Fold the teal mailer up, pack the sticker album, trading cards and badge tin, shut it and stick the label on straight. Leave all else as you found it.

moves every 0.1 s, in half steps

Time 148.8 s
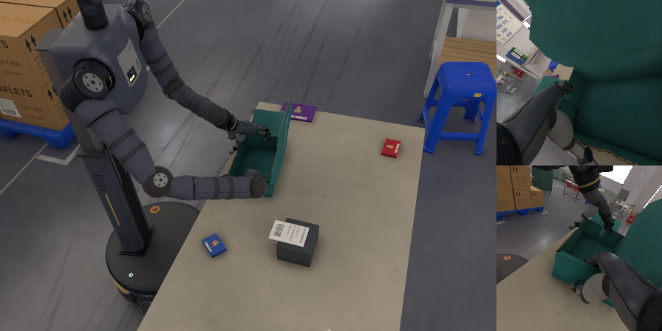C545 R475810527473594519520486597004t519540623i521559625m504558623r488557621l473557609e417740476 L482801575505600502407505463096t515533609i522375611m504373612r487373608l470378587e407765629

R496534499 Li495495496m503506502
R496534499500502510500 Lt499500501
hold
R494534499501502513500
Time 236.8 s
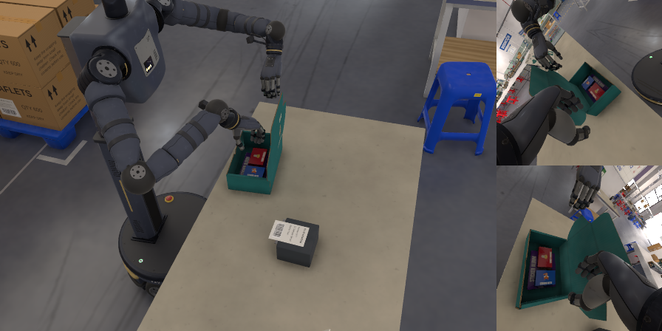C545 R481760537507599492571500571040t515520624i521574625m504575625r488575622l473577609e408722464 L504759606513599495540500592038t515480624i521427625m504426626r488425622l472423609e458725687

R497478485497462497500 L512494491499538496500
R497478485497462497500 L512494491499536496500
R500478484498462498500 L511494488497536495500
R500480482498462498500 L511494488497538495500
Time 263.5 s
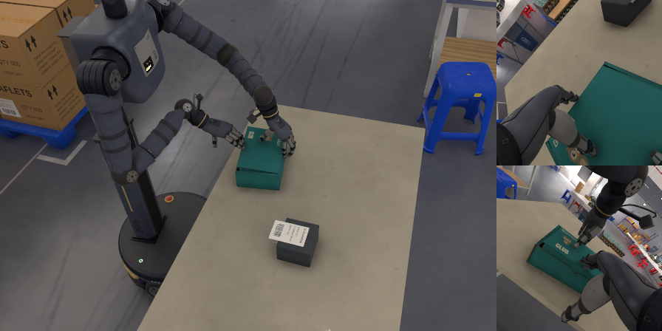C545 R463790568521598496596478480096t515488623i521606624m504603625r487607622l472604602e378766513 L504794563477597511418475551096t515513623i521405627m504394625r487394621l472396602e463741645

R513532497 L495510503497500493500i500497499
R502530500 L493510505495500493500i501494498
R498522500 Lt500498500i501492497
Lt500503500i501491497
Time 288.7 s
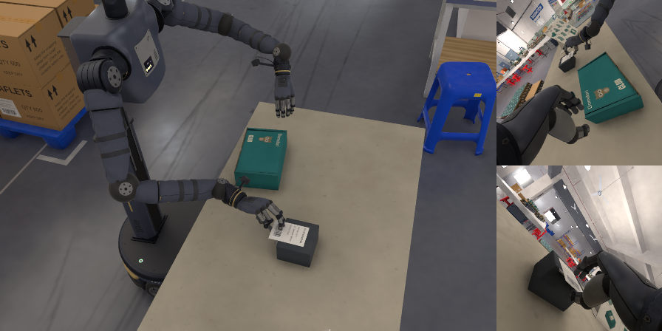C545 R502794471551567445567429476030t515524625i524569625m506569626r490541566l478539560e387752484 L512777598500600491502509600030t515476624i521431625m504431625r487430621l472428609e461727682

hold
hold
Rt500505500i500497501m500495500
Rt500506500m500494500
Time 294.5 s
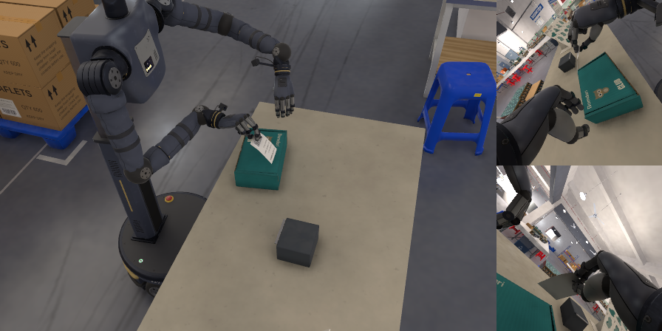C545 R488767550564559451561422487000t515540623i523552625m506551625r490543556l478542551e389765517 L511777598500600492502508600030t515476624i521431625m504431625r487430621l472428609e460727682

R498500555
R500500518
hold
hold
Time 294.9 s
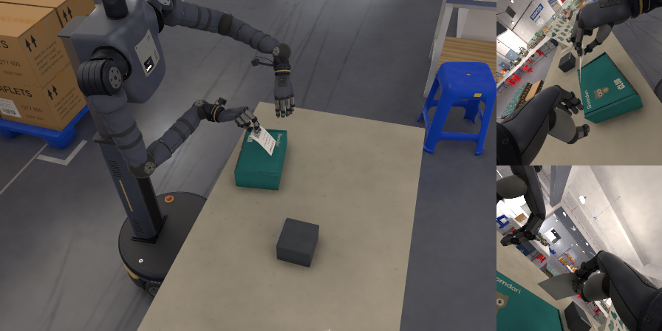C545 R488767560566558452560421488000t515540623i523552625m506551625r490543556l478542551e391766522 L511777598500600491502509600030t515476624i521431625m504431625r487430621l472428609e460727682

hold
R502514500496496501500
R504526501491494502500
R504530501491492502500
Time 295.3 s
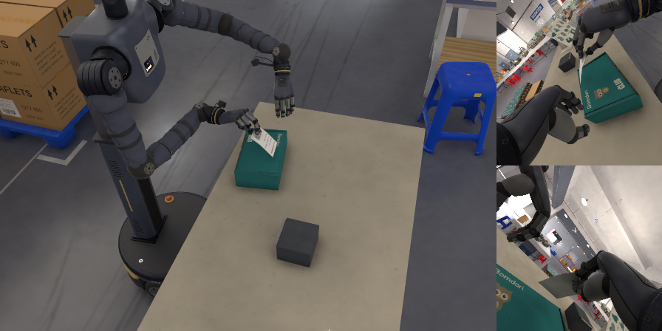C545 R488769560567557452561421491000t515540623i523552625m506551625r490543556l478542551e390766521 L511777598500600491502509600030t515476624i521431625m504431625r487430621l472428609e460727682

R504528499494492501500
R502524500
R500520502
R489522504499500496500
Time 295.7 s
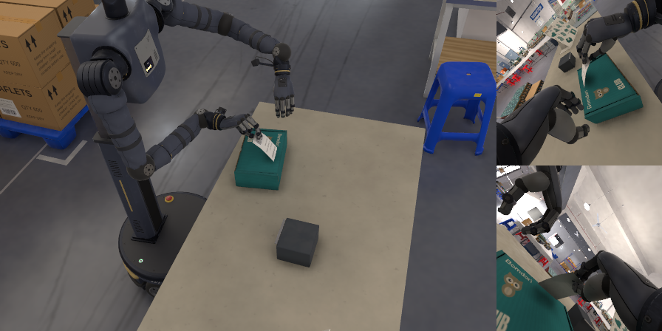C545 R489775560568556453562421497000t515540623i523552625m506551625r490543556l478542551e390766519 L511777598500600492502508600030t515476624i521431625m504431625r487430621l472428609e460727682

R479526503497500493500 L500500498
R477528503497500493500e493500496 L496500489
R479524503500500492500 L493500478502502500500
R485518501500500492500 L488500462506506499500
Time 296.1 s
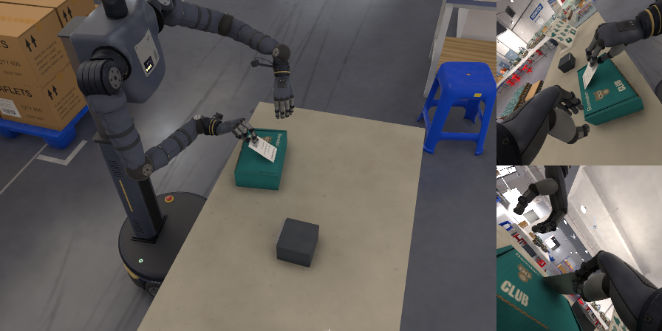C545 R485780561571552452558418498000t515540623i523552625m506551625r490543556l478542551e388766519 L511778596500600492502508600030t515476624i521431625m504431625r487430621l472428609e461727681

R489516502499500494500 L485498449508508500500
R494514501497500493500 L483498441508508500500
R494514501499500494500t499506498i500497499 L483500441508508500500
R494512501499500496500 L482502443506506499500
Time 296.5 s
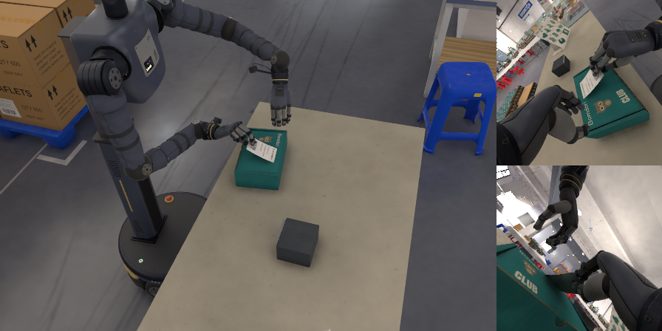C545 R483783561574547452553415498000t515540623i523552625m506551625r490543556l478542551e388766519 L507777584500600498509502600030t515476624i521431625m504431625r487430621l472428609e466728672

R493512503499500496500 L482508445504504499500
R496510501499500496500 L484512445
R498508502 L483516447
R498508500498500498500 L483516447e508508465
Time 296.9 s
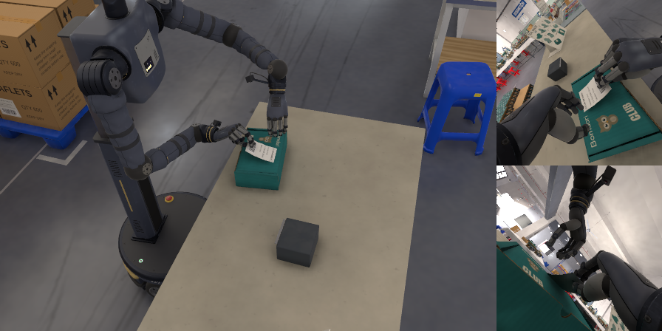C545 R482785561575545451550414499000t515540624i524552625m506551625r490543556l478542551e388766520 L504780574500600500511500599030t515476624i521431625m504431625r487430621l472428609e468730663

R498508500499500496500 L482516446e507506463
R498508502 L484514445
R498508502500500498500 L483518447
R498508500500500498500 L485522458
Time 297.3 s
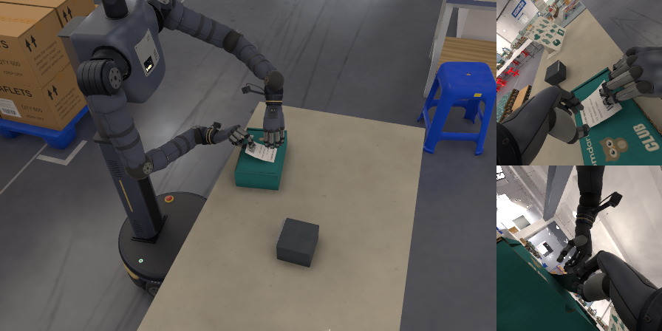C545 R482787561576543451549413500000t515540624i524552625m506551625r490543556l478542551e388766521 L500783562500600500511500599030t515476624i521431625m504431625r487430621l472428609e469732654

R498504500 L491526469
R498502502498500498500 L495534485
L497538495
R500500500500500500500 L500532500
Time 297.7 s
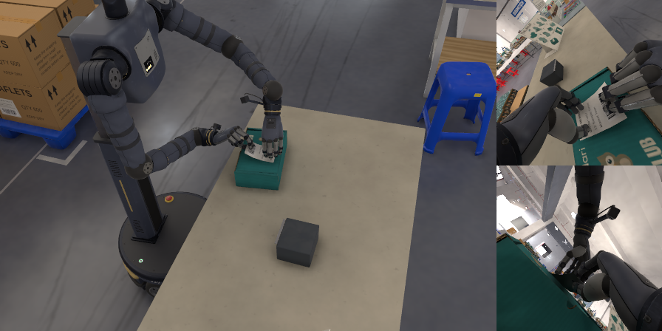C545 R481788561577541451547412500000t515540624i524552625m506551625r490543556l478542551e388766521 L499790556500600501510499599030t515476624i521431625m504431625r487430621l472428609e468735650

L500522500
L500514502
hold
Rt499509497i499496498 Lt499499500
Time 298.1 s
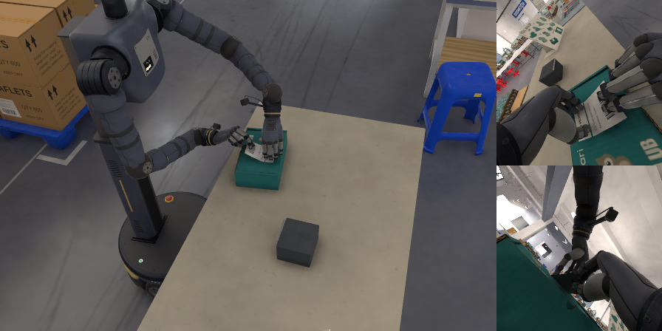C545 R481788561577541451547412500000t515540624i524552625m506551625r490543556l478542551e388766521 L499792556500600500510500599030t516477624i521431625m504432625r487430621l472428609e467736649

Ri499495498m500495497
Rt500507498i499496499m500496498 Lm500498501
Rt500502499i500499500m500499499 Lt499498500
Rt500499500i500501500m500501500
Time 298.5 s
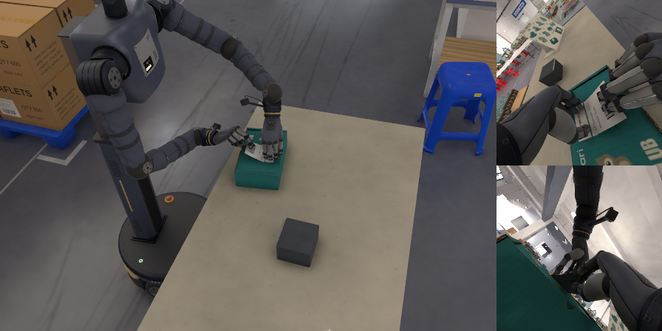C545 R481788561577541451547412500000t515540624i524552626m506551625r490543556l478542551e388766521 L499792556500600500510500599030t515477624i521431625m504432625r487430621l472428609e467736649

R502500500t500497500i500502500m500502500
Rt500496500i500504500m500504500
Rt500495500i500505500m500505500
Rt500493500i500507500m500508500r500498503l501498503 Lm500497501
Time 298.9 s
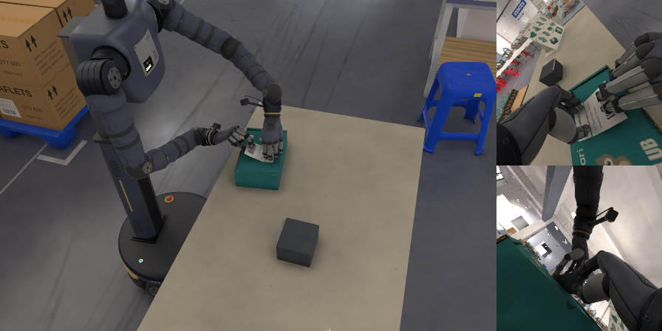C545 R481788561577541451547412500005t515536624i524556625m506555625r490543556l478542551e388766521 L499792556500600500510500599030t515476624i521431625m504431625r487430621l472428609e467736649

Rt500493500r500499503l500499503 Lt499497500
Rt500494500r500498506l501498506
Rt499496501r500499503l500499503 Lt498497500
Rr500500502
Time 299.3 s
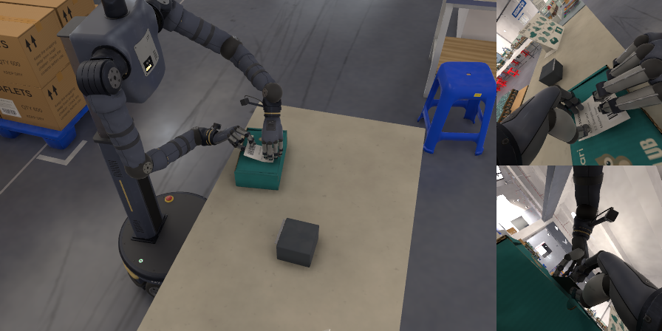C545 R481788561577541451547412500017t516529624i524561625m506561625r490541561l478540555e388766521 L499792556500600500510500599030t515476624i521431625m504431625r487430621l472428609e467736649

Rr500500502l500500502 Li500499501
hold
Rt499500500r500500502
Rt499501500r500500502l501500502 Li500499500m500498501
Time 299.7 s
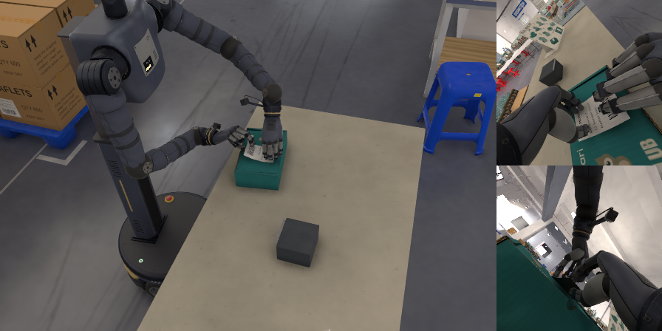C545 R481788561577541451547412500018t515528625i524561625m506561625r490541563l478540558e388766521 L498792556500600500510500599030t515476625i521431626m504430625r487430621l472428609e467736649

Rr500500502
Rt499502500
R503502497r500499501l500499501
Rr500499501
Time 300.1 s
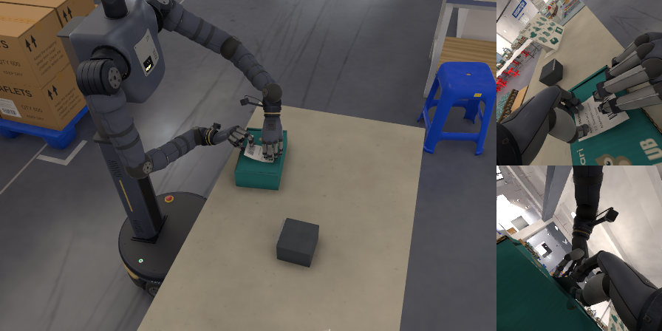C545 R481788561577541451547412500016t516530625i524561625m506561625r490541565l479539559e388766521 L498792556500600500510500599030t514475625i521431626m504430625r487430621l472428609e467736649

R503502497t498500499
hold
hold
Lt500499499
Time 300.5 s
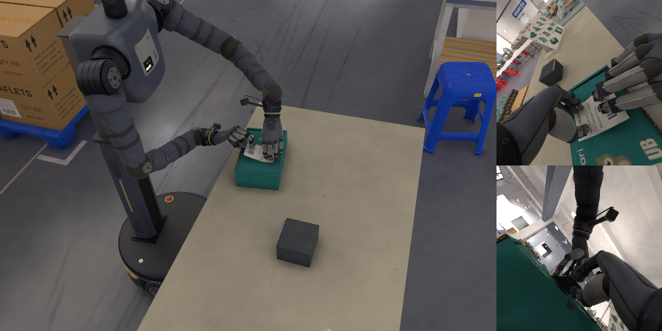C545 R481788561577541451547412500016t515531624i524561625m506561625r490540566l478539560e388766521 L498792556501600500510500599030t514475625i521431626m504430625r487430621l472428609e467736649

hold
hold
R498500500t498500501 Lt500499500m500499502
R485498503 Li500498500
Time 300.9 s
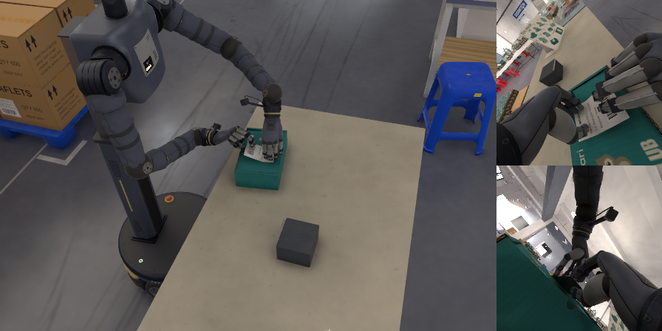C545 R481788561577541451547412500016t515530624i524561625m506561625r490540566l478539560e388766521 L498792556500600499511501599029t515475624i521431625m504431625r487430621l472428609e467736649

R468494505t499500501 Lm500498502
R453494510
R451498509t501502500 Lt500501501
R470500505 Lm499496502
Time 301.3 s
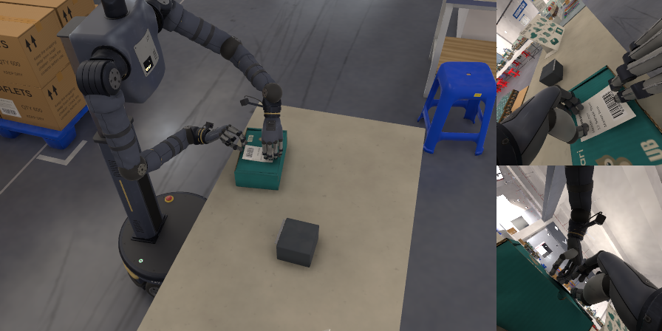C545 R472787563577541451547412500016t514530625i524561625m506561625r490540566l478539560e383766520 L498792556501600499511501599028t515474624i521430625m504432625r487430621l472428609e467736649

L501514504t500502501m500495502
Li500501500
Lt500503500
Lt500504500
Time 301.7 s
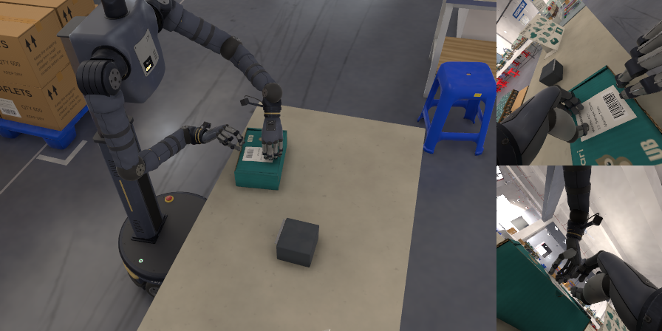C545 R471787563577541451547412500014t515532625i524561625m506561625r490540566l478539560e382766520 L498792556501600499511500599027t515473624i521430625m504432625r487430621l472428609e467736649

Lm499494501
Lt500505501m499494502
hold
R502500500 Lm500494502
Lt500505501
Lt500506501
R502502500
R494504501506496501500t500495500i499505500m500505501 Lt499507501
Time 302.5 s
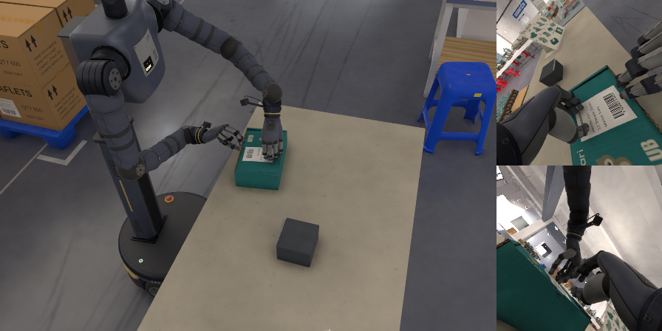C545 R471787563577541451547412500014t515532625i524561625m506561625r490540566l478539560e382766520 L498792556501600499510500599028t515474624i521431625m504431625r487430621l472428609e467736649

R480508499516486504500 Lm500494502
R469512499521480507500i500504500m500504500
R467512499523478507500 Lm500494502
R469512499525478506500 Lt500507501
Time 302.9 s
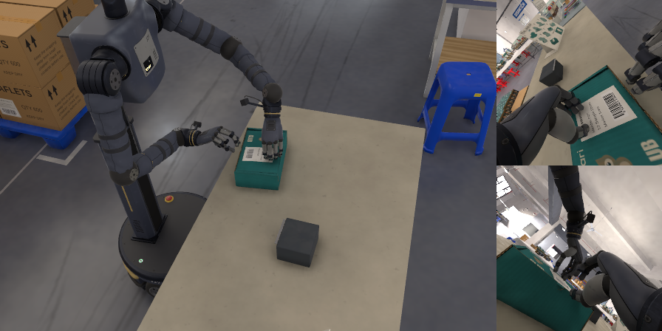C545 R465789564580550467551414494024t514527625i524566625m506566625r490540566l478539560e377765512 L498792556501600500510500599030t515475624i521431625m504431625r487430621l472428609e467736649

R469514499523478505500
R478524499519482508500
R490540500511492513500
R502548500505498515500e506502501 Lt500505501
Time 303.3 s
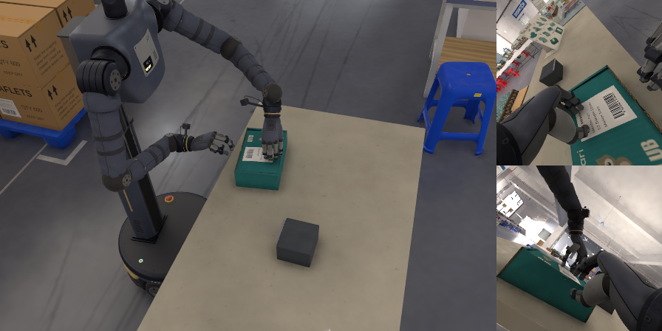C545 R460795564580559485557419489024t514527625i524566625m506566625r490540566l478539560e373763505 L499792556501600500510500599031t515477624i521431625m504431625r487430621l472428609e467736649

R508546500503500515500
R517536498501500513500 Lt501498500i500501500m500499501
R524524493502500511500 Lt501492499i500504500m500502500
R524510495 L492514506t501488498i500505499m500503499
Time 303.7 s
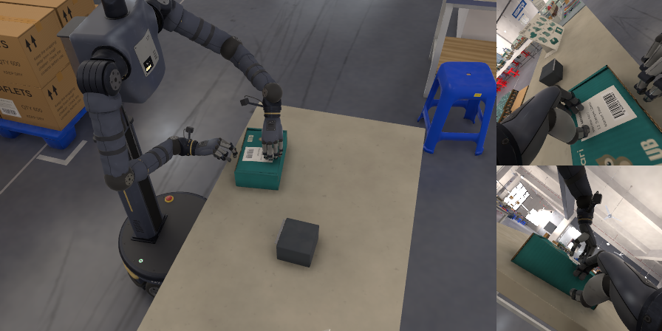C545 R463803564574566486565425488024t514527625i524566625m506566625r490540566l478539560e375764506 L499792556501600500511500599031t515477624i521432625m504430625r487430621l472428609e467736649

R513504497 L480514508t501489498
L467514509t501493499i500501500
L461512509t502500500i500499500m500499500
L461512509t501504501i500497501m500498501
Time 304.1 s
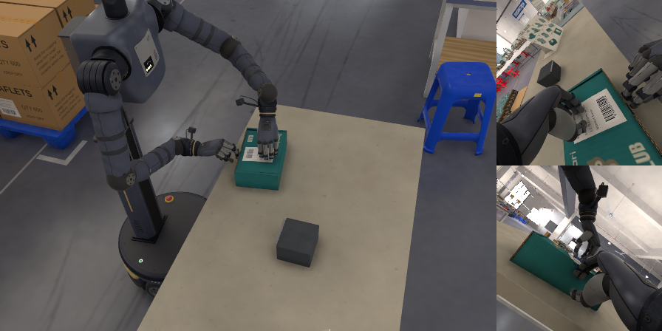C545 R464803564573566486565425487024t514527625i524566625m506566625r490540566l478539560e376764506 L493792557501600500510500599017t514467623i521437624m504433624r487430621l472428609e466737652

L463512510t501505501i500496501
L463512510t501505501i500496501
L463512510
L463512510t501504501
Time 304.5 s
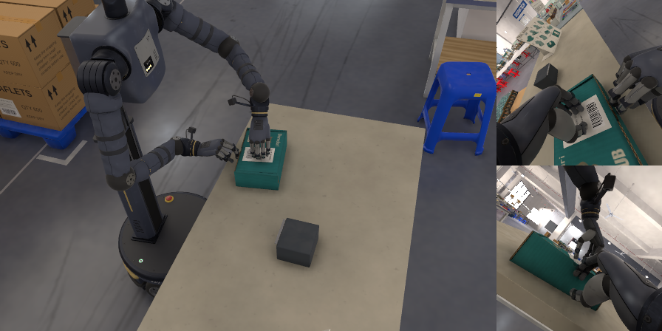C545 R464803564573566486565425487024t514527625i524566625m506566625r490540566l478539560e376764506 L486792558501600499510501599023t514471623i520434625m504432624r487430621l472428609e464739656

Rm500501501 L463512510
L469512509
Lt502503501
Rm500501500
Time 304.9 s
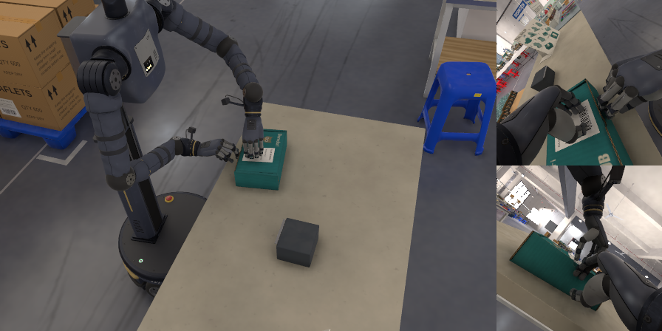C545 R464803564573566486565425487024t514527625i524566625m506566626r490540566l478539560e376764506 L481793559501600499510501599025t513472623i520433625m504432625r487430621l472428609e462740658

Lm500499501
hold
R494490501 L497498503
R479472503 L497472503e512484509
R472456489501496504500t501493500i500508500m500508500 L505450524498496500500t501502500i500498500m500498500
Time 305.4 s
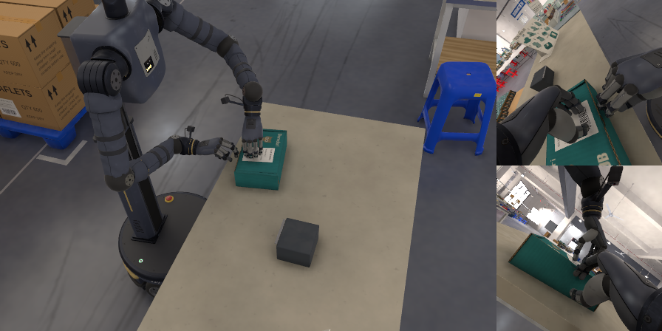C545 R463801564573567486565425487025t514527625i524566625m506567625r490540566l478539560e375763505 L481790560500600500510500599027t515474624i521432625m504431625r487430621l472428609e463739659

R480446461500488510500t501487500i500513500m500513500 L511448558496490501500t500506500i500494500m500495500r500496500l500496500
R492442437499480512500 L515456588496486501500t500510500i500490500m500491500r500492500l500492500
R498440430501476515500e498434385 L518460599496484501500t500510500i500491500m500491500r500491500l500491500
R499438426501476515500e502422385 L520462599494482501500
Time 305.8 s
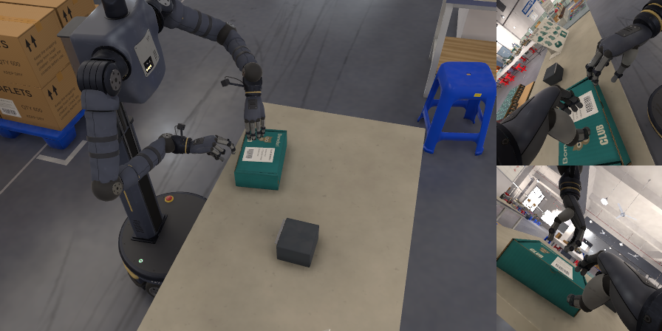C545 R459790555569572494572431495048t515516625i524578626m506579625r490540566l478539560e371754486 L483781573500600497503503600041t515481624i521425625m504425625r487424621l472422609e460733676

R499438426501476515500e500410391 L520464599494482501500
R496438427501476515500e499398399 L520462601494482501500
R496438427501476515500e497384407 L520460601494482501500
R498452444499482512500 L515470577496486499500
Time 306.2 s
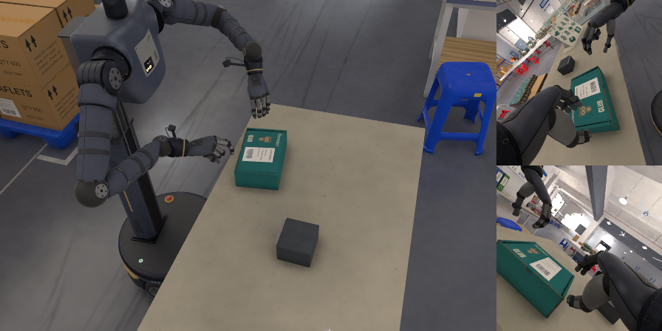C545 R459777539560580506579439508050t515514625i524579626m506580625r490540566l478539560e371732463 L488773595501600492489508599050t515486624i521421625m504421625r487420621l472418609e451723696

R500478473 L506486536
R502496492 L503498507
R500502498
hold
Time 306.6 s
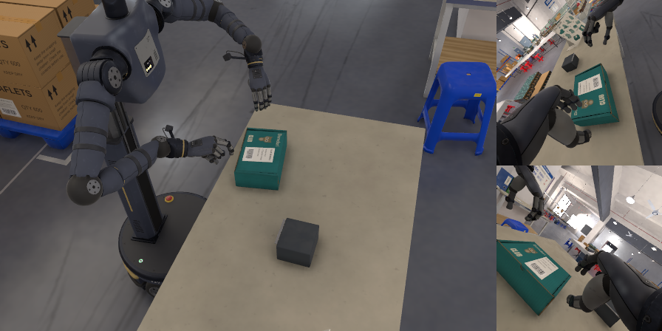C545 R458772534557582509581443513050t515514625i524579626m506580625r490540566l478539560e370726460 L489770602502600491484509598050t515486624i521421625m504421625r487420621l472418609e449720700

hold
hold
R498500502 L498502500
R498500502
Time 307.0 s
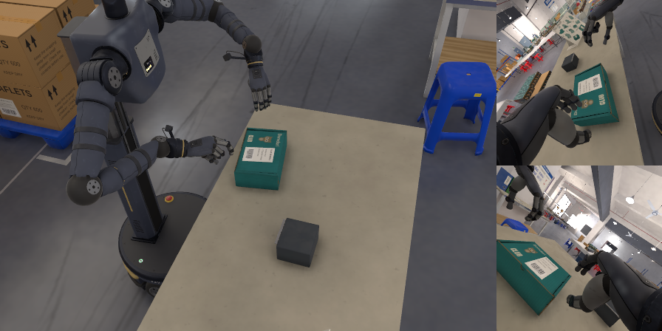C545 R458772534557582509581443513050t515514625i524579626m506580625r490540566l478539560e370726460 L489770602502600491485509598050t515486624i521421625m504421625r487420621l472418609e449720700

hold
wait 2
L500500502
hold
hold
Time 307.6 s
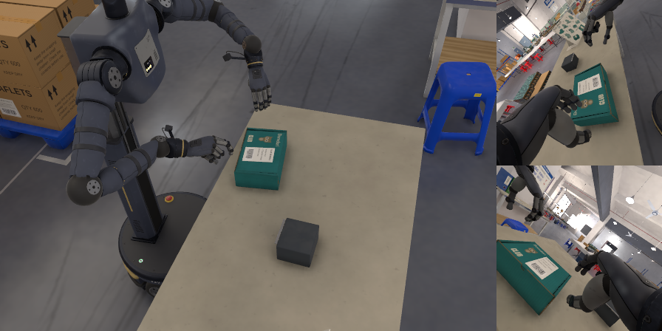C545 R458772534557582509581443513050t515514625i524579626m506580625r490540566l478539560e370726460 L489770602502600491485509598050t515486624i521421625m504421625r487420621l472418609e449720700

hold
hold
hold
hold
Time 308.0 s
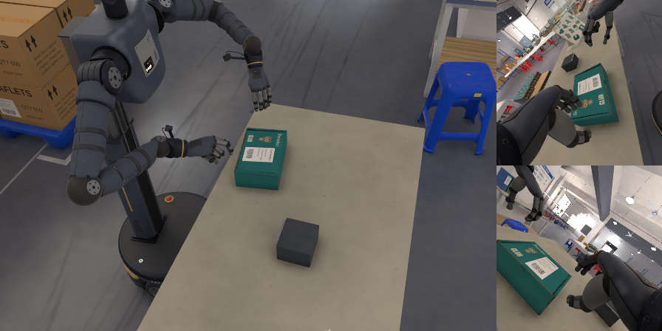C545 R458772534557582509581443513050t515514625i524579626m506580625r490540566l478539560e370726460 L489770602502600491485509598050t515486624i521421625m504421625r487420621l472418609e449720700

hold
hold
hold
hold
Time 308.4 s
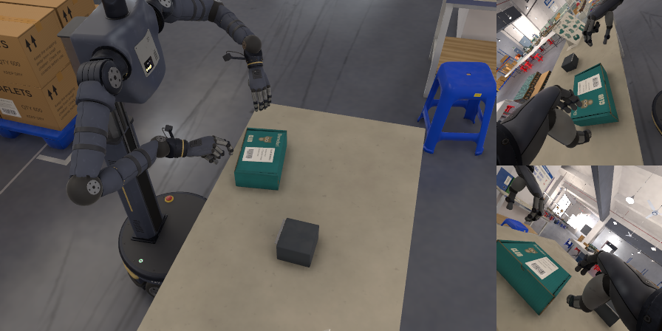C545 R458772534557582509581443513050t515514625i524579626m506580625r490540566l478539560e370726460 L489770602502600491485509598050t515486624i521421625m504421625r487420621l472418609e449720700

done
